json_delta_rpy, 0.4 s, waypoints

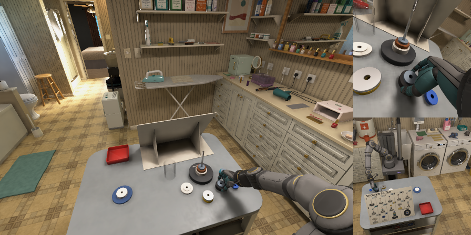R 446 -170 881, 4 34 -94, 99 -13 -1, 27, tips 12 12 104, 13 66 105, 5 37 56. Base. Camera 27 138 1537, 84 -19 -51, -22 -98 0

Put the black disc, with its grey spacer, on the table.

{"arm": {"position": {"x": -0.3, "y": 0.1, "z": -5.8}, "rotation": {"roll": -0.1, "pitch": 0.0, "yaw": -0.1}, "grip": 0.35, "thumb": {"thumb_x": 0.0, "thumb_y": -1.2, "thumb_z": 0.1}, "index": {"index_x": -0.1, "index_y": 1.3, "index_z": 0.1}, "middle": {"middle_x": 0.0, "middle_y": 0.0, "middle_z": 0.5}}, "base": {"forward": 0.0, "left": -0.1, "turn_left": 0.0}}
